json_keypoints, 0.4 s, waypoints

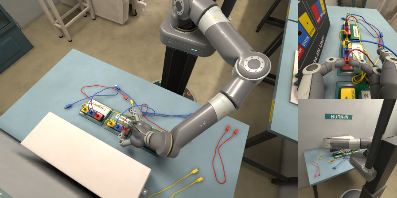R 595 -74 68, -8 -80 -60, -100 8 2, 7, tips 0 -17 157, 30 95 176, 0 13 160, -30 95 176. Base. Camera 778 136 839, -44 -20 -87, -43 90 1
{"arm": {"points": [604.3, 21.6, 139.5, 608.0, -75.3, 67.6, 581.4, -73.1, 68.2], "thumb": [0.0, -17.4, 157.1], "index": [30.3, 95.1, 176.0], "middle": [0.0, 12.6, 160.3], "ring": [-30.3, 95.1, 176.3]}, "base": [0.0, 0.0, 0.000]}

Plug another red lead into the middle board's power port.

{"arm": {"points": [604.3, 21.8, 129.0, 605.0, -74.9, 57.2, 585.0, -73.3, 57.6], "thumb": [0.0, -8.6, 152.3], "index": [30.3, 95.3, 175.9], "middle": [0.0, -2.9, 151.6], "ring": [-30.3, 95.7, 175.5]}}
